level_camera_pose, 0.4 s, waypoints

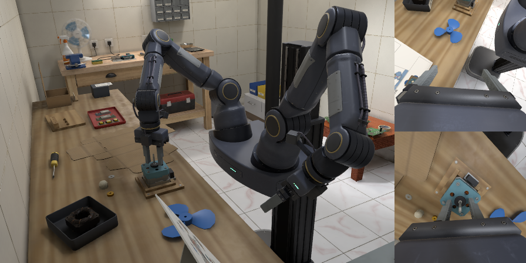R -182 540 1059, 0 100 0, 92 0 -40, 40. L 178 464 690, -46 76 45, 71 0 71, 110. Base. Camera 640, -2 38 92, 100 5 0
R455635515500600500592500460040 L544616422454576545571500571110 B500500500

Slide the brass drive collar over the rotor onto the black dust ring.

R446623512500600500592500460035 L545616423
